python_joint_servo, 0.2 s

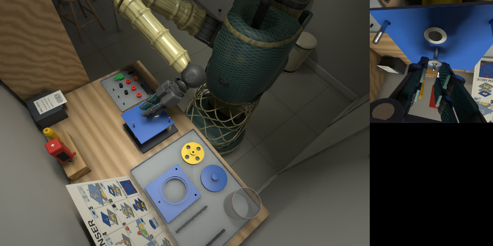R joints 133 34 66 132 77 96 -53, 622 -130 161, 62 -41 -67, 58 81 4, 22. Torso joints 473. Camera 916 192 879, -42 -22 -88, -60 80 9
arm.servo_j([2.314, 0.602, 1.152, 2.312, 1.347, 1.682, -0.922])
arm.gripper.move(0.022)
torso.move(0.473)

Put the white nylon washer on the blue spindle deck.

arm.servo_j([2.313, 0.605, 1.149, 2.318, 1.343, 1.680, -0.918])
arm.gripper.move(0.021)
